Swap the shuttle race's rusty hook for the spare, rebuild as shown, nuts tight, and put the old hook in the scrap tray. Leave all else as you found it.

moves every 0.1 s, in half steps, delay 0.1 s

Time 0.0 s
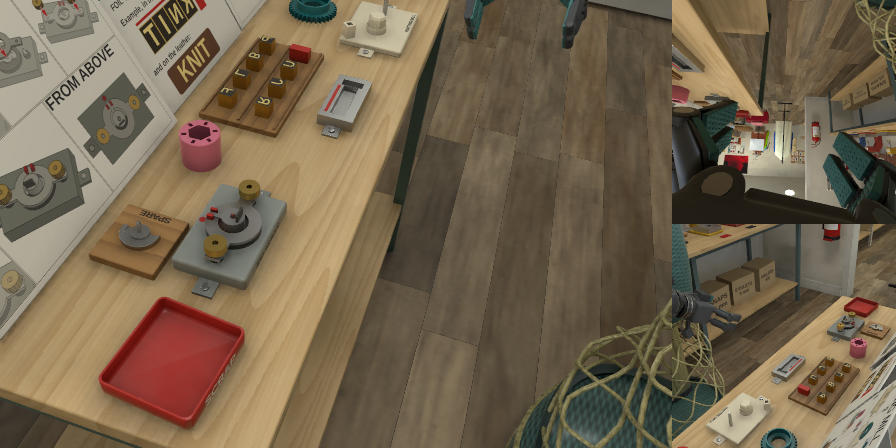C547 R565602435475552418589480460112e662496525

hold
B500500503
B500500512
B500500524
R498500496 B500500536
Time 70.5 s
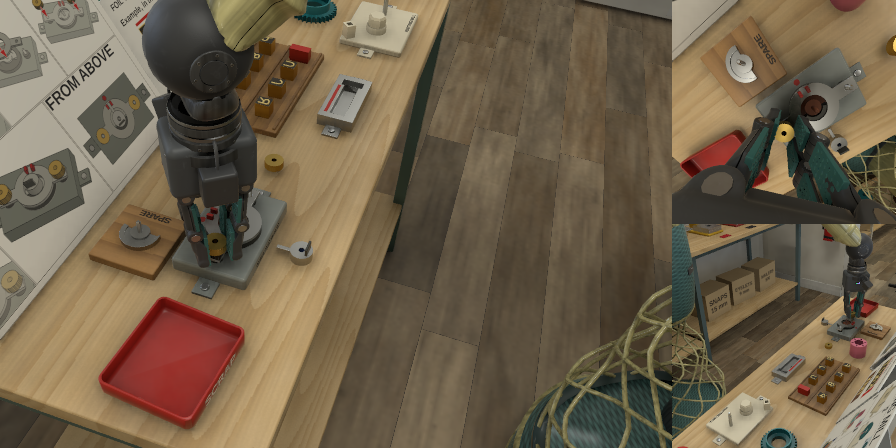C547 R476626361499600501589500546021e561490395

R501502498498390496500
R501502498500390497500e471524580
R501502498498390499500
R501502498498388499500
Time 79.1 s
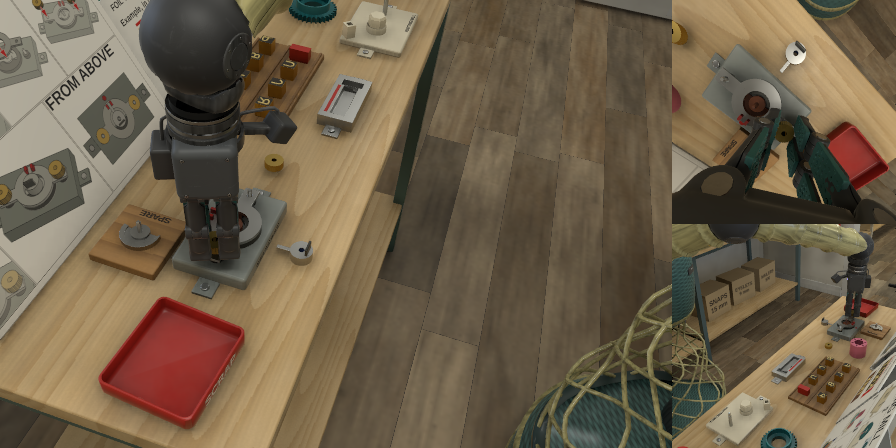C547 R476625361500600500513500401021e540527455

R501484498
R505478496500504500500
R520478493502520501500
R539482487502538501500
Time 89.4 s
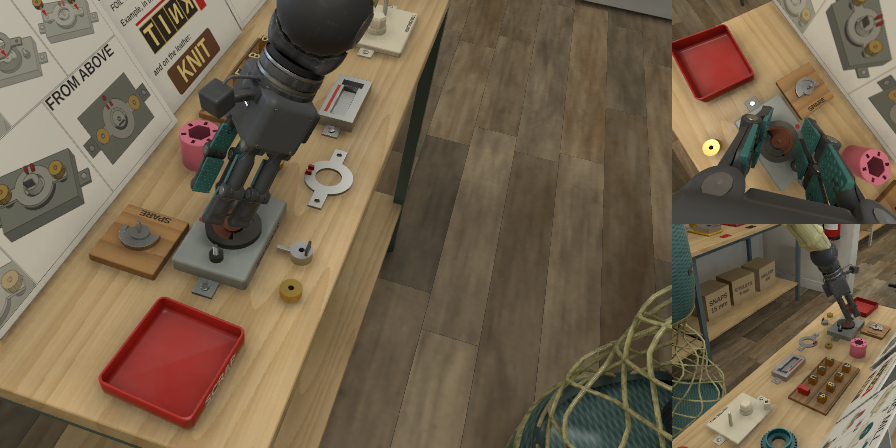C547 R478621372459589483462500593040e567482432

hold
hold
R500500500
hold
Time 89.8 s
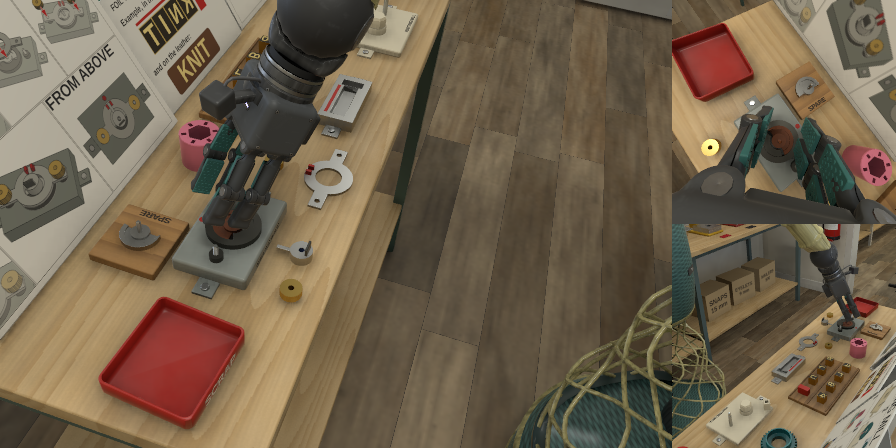C547 R478621372459589483462500593040e567482431

hold
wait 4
R502506501500500500482
R502514501
R501518498
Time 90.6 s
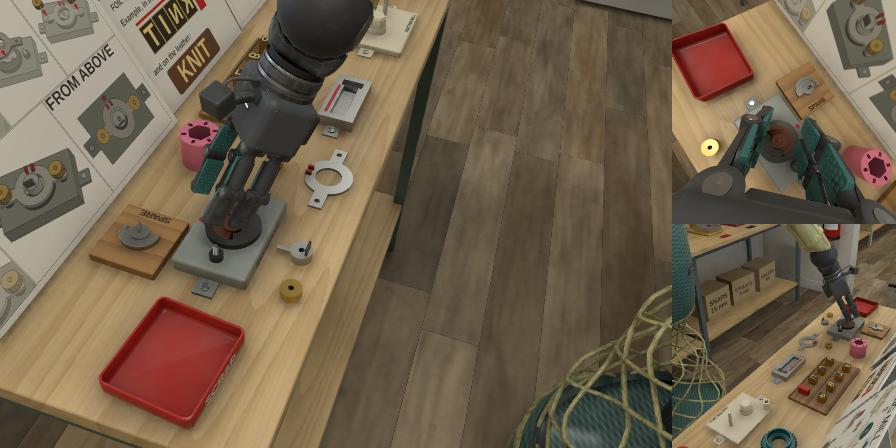C547 R478621372459589483462500593039e566482431

R501518498
R501512498
R500506500
R500502500
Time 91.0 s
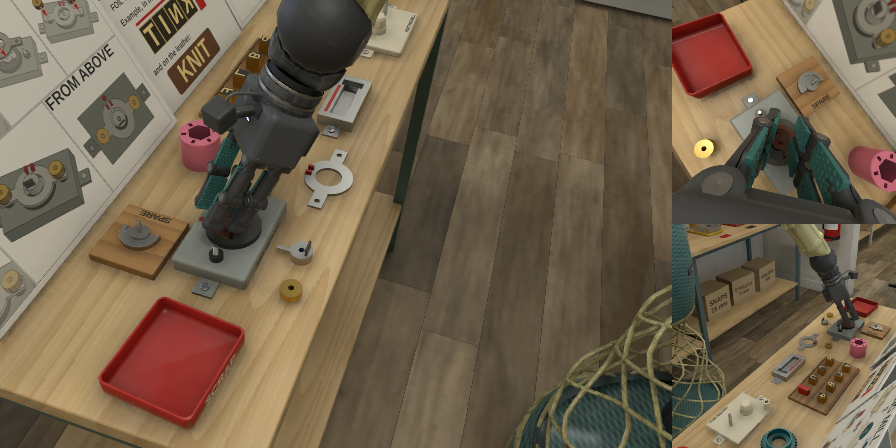C547 R478625372459589483462500593022e565483427

hold
R500500500502500501478
hold
hold
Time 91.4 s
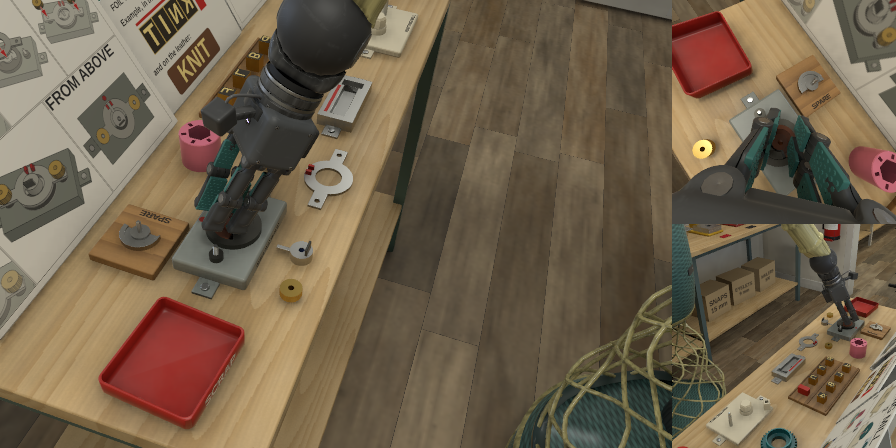C547 R478626372458589483462500593014e565482426

hold
hold
hold
R500496500
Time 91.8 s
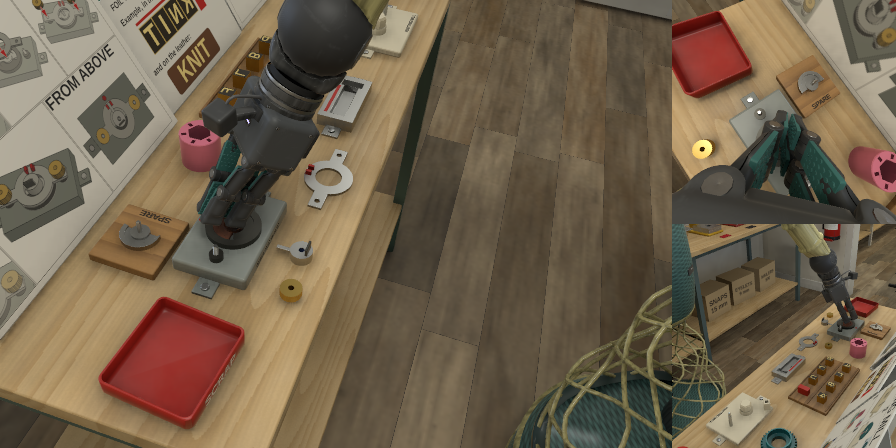C547 R478626372458589483462500593004e565482426

R500492500
R500488500
R500482500
R500478500
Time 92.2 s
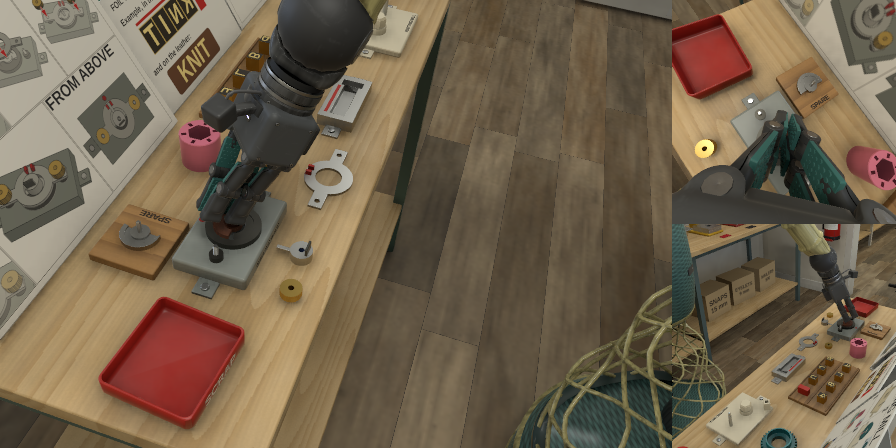C547 R478624372458589483462500593004e566482427

R501474496
R499468484
R495466469e501500516
R490478443
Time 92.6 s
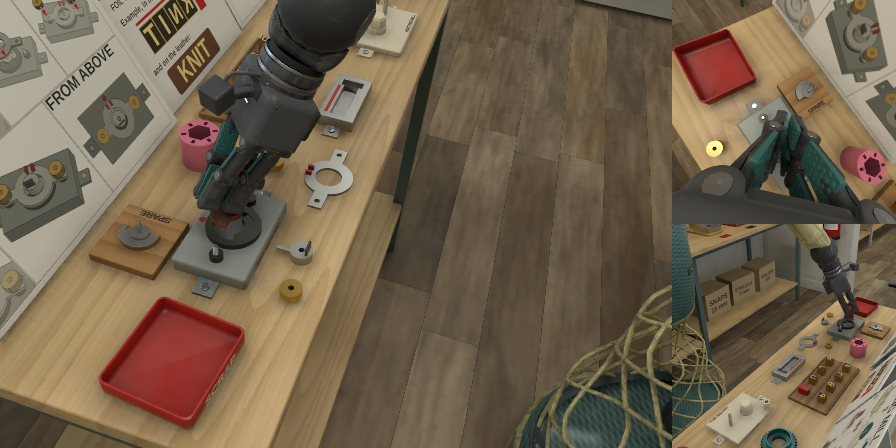C547 R477618370458589483462499593004e568480430

R485492422
R483500408
R483500404
R486500408e479522440
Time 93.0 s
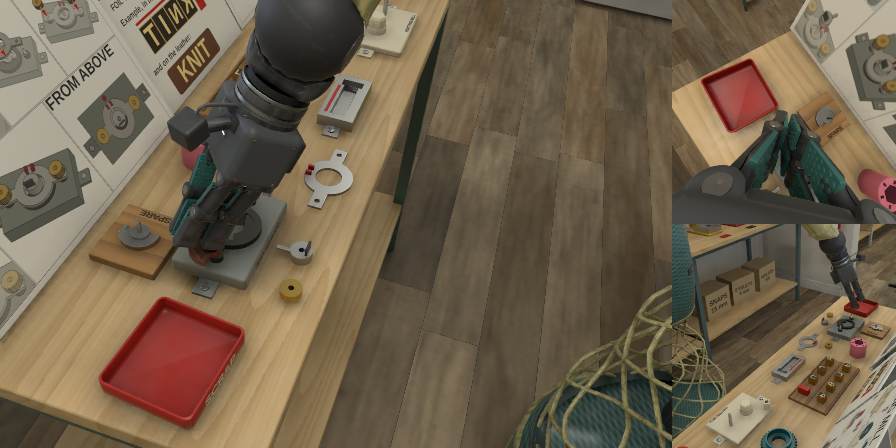C547 R473616350459590484462499593004e563484419

R485500412
R487504423
R488506435
R492516457
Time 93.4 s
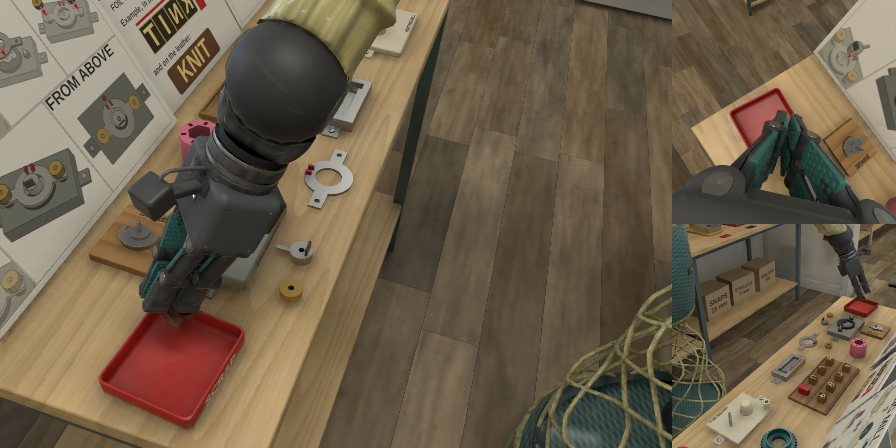C547 R470617334459590484462499593004e560488410

R496524478
R499524492
R501514498
R502506501
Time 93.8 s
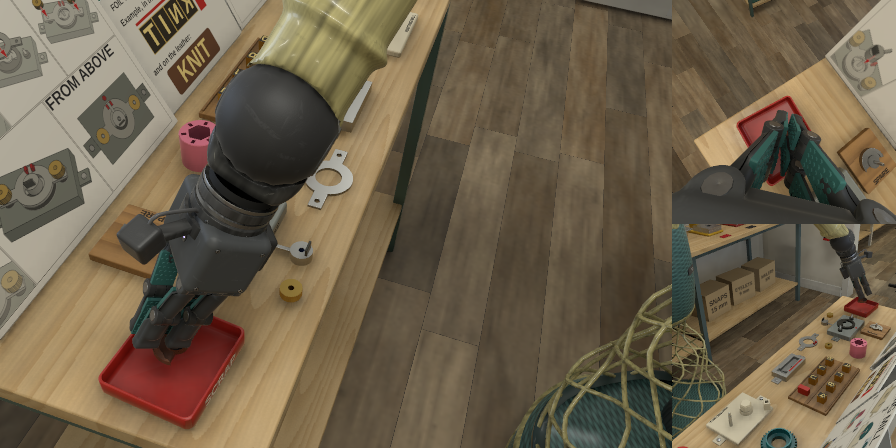C547 R469621329458589484462500593004e558491403

hold
hold
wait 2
R501506498
R500514497
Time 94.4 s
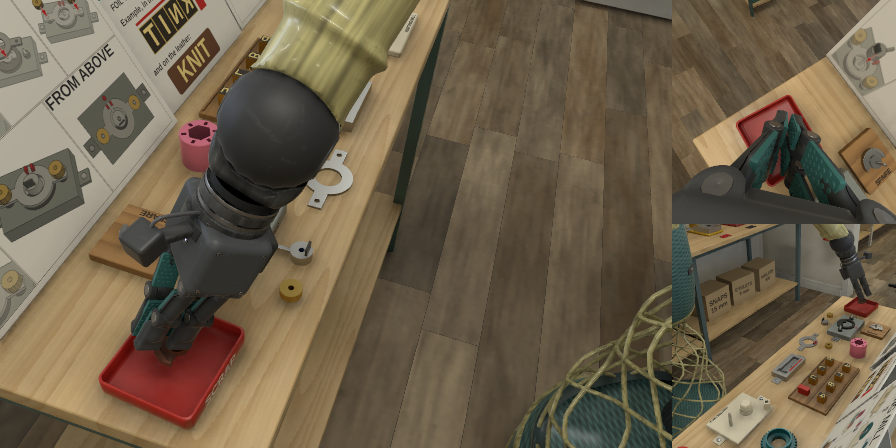C547 R470622329458589483462500593004e558491402

R500520497
R500524500
R502524501
R502522501e492512494
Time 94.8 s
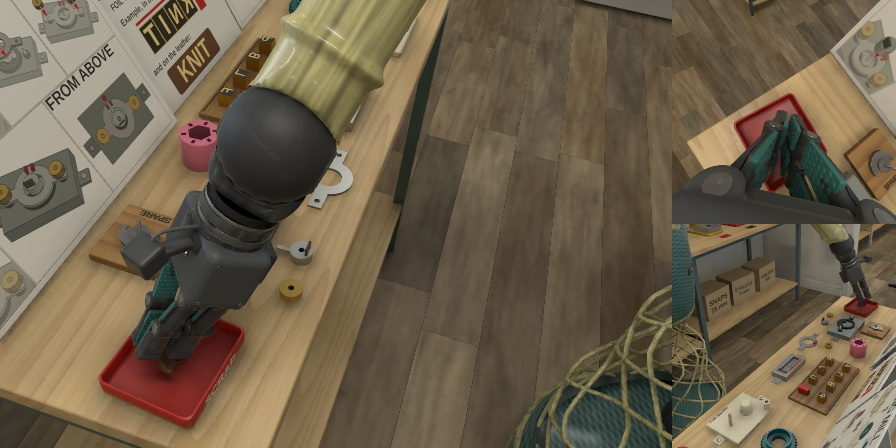C547 R469627329458589483462500593004e557494399

R500516500e491510499
R500510500500500500518e497506498
Re500502497
hold
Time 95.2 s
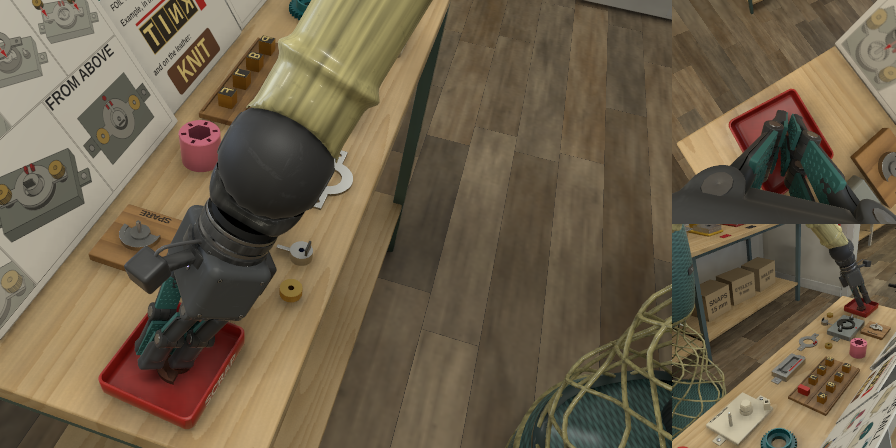C547 R469630329458589483462500593010e556495399

hold
hold
hold
R500494500
R500488500
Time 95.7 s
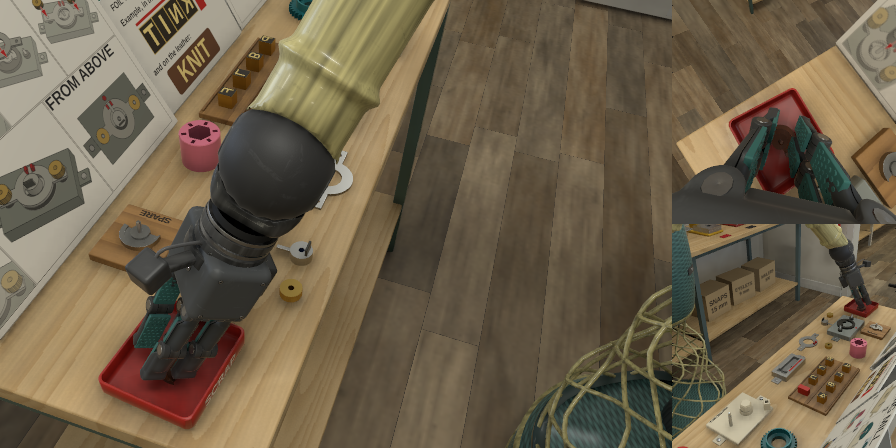C547 R469630329458589483462500593024e556495399

R500482500
R500476500500500500526
R497464508500492497500
R493456520500484497500
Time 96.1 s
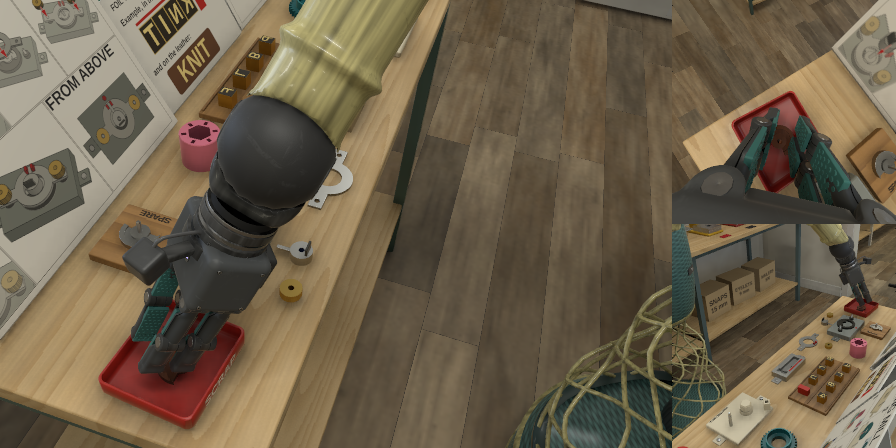C547 R469626329458589483462500593025e557493401

R480464547501476498500
R469476566501470498500
R462490579498468499500
R460498585498468499500e468568650
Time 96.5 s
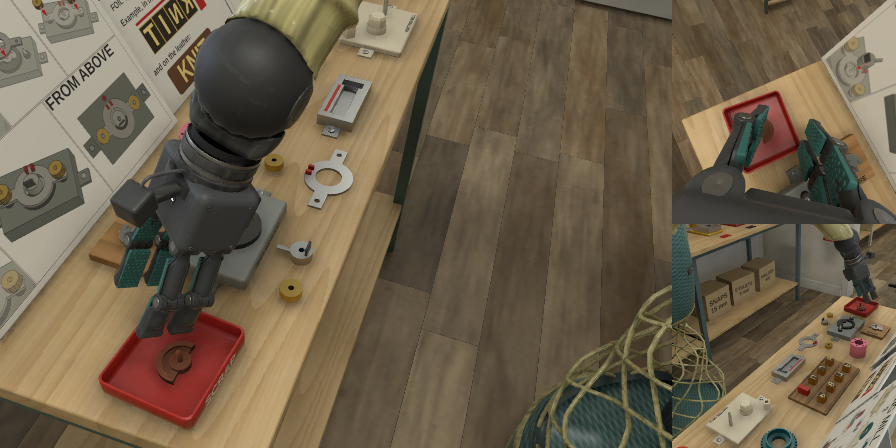C547 R466618338463590478447499585050e553497424

R463502585498468499500
R464500580497468500500
R468500571496468502500
R475502558498470503500
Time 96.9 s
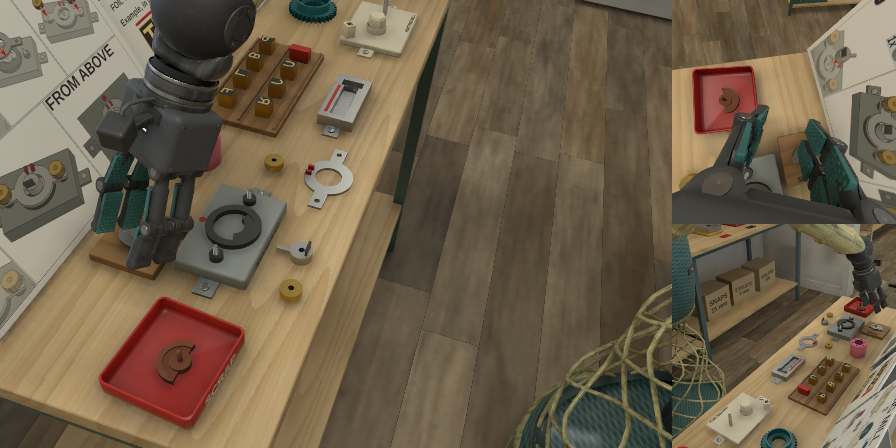C547 R457618357470590468428500569050e547512454

R481510543498474503500
R488516526497482500500
R493516512499492502500
R500514503
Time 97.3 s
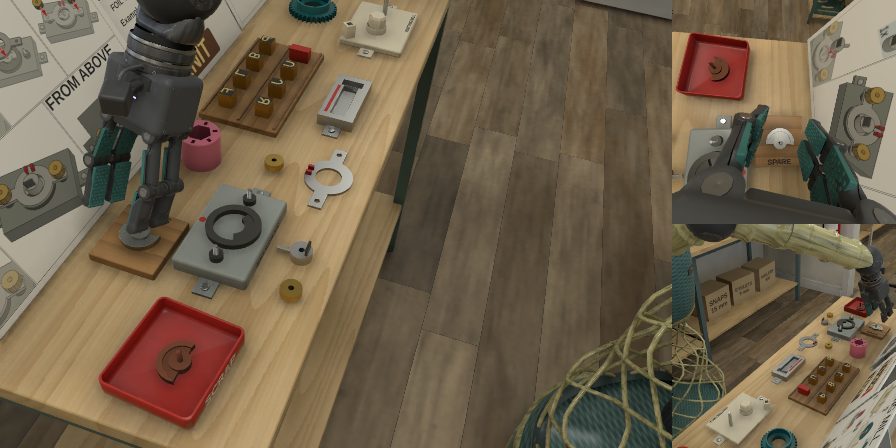C547 R452621368476589461415501553050e546525468

hold
R501502498500500500500
hold
hold
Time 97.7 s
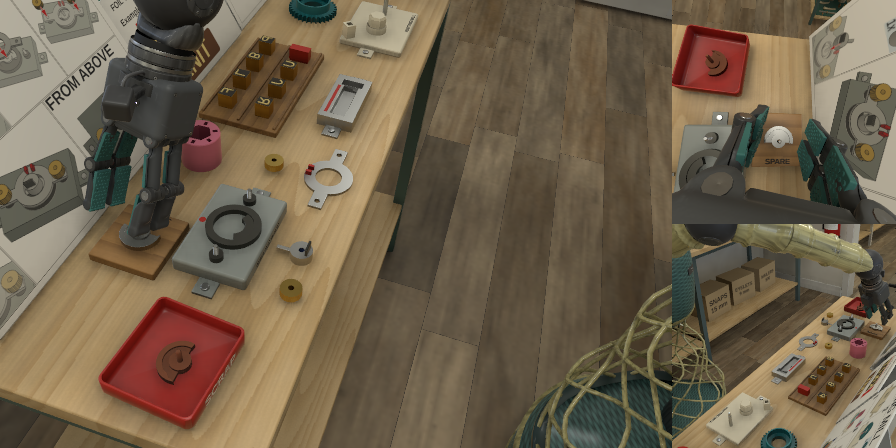C547 R453622368476589461415500553050e546525468

hold
hold
hold
R500506497500500500472e498510503
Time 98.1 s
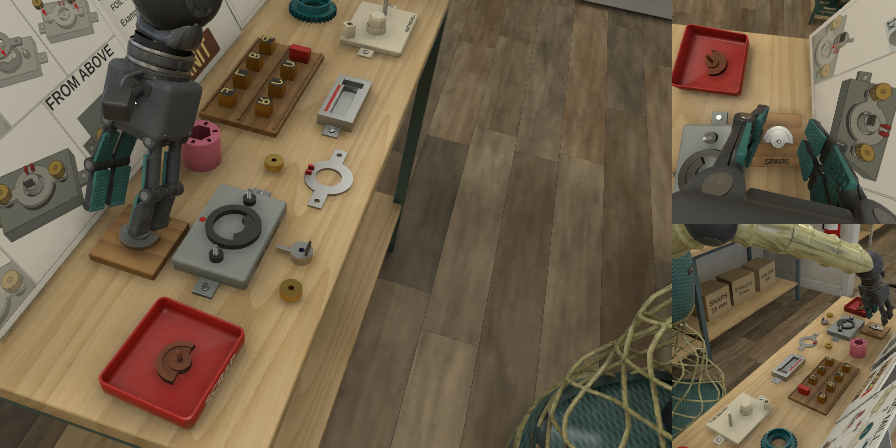C547 R453622368476589461415500553050e546525468

R500514497
R501520498
R501520498
R501514498
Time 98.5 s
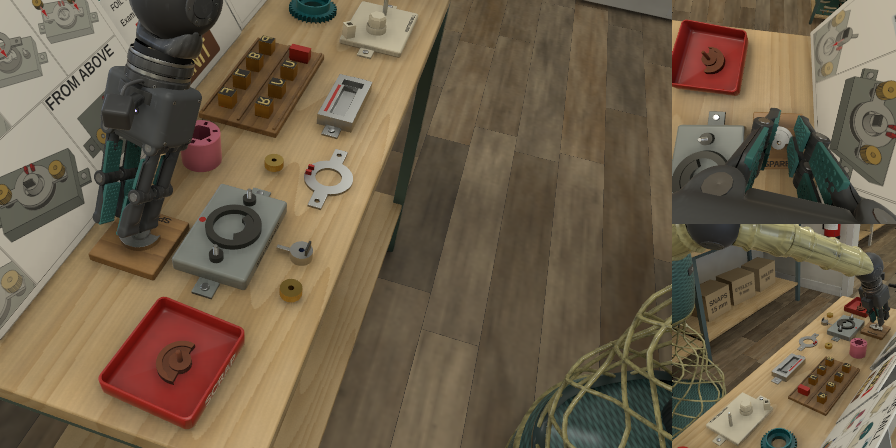C547 R452626368476589461415500553022e545527468

R501508498
hold
hold
R500498500500500500478
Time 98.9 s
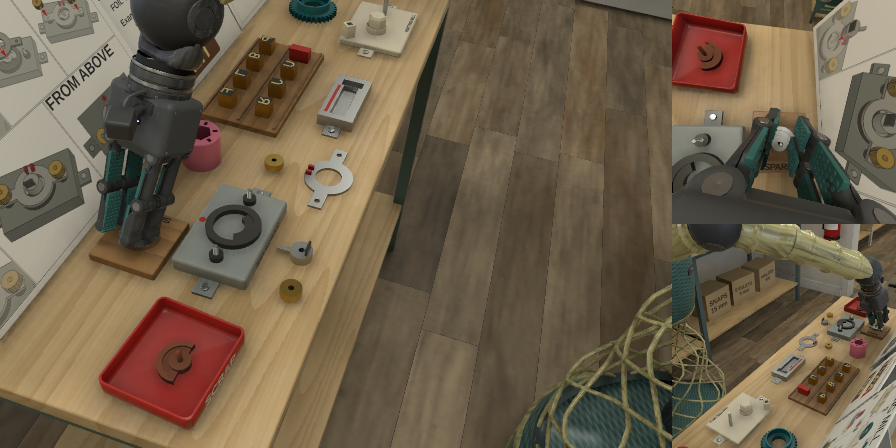C547 R452627368476589461415500553022e544528468

R500500500
hold
hold
hold
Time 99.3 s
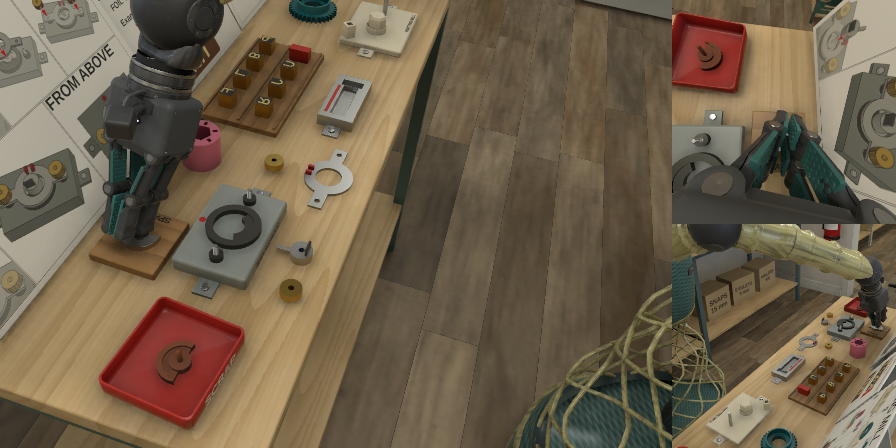C547 R452627368476589461415500553004e544528468

hold
R501496498
R501492498
R501486498
R500480500501502498500
R504472501504520495500
